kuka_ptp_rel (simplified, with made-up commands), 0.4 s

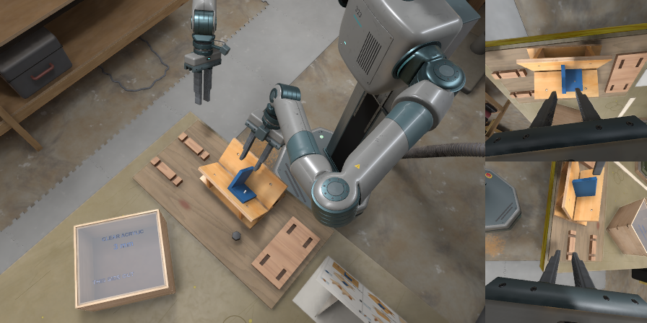R joints 105 47 -124 116 -96 35 -47, 601 -157 186, 25 43 -87, 84 35 41, 29. L joints 90 29 -103 131 -123 97 -48, 541 133 193, 45 18 -87, -46 89 -5, 47. Torso joints 846. Base. Camera 772 588 1254, -18 -39 -90, -93 38 2

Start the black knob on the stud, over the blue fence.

R: PTP_REL {A1 -0.01, A2 0.07, A3 -0.01, A4 -0.03, A5 0.09, A6 -0.03, A7 -0.15}
L: PTP_REL {A1 0.20, A2 7.34, A3 8.60, A4 -4.40, A5 8.17, A6 -0.86, A7 14.33}
L: GRIP(48.1)
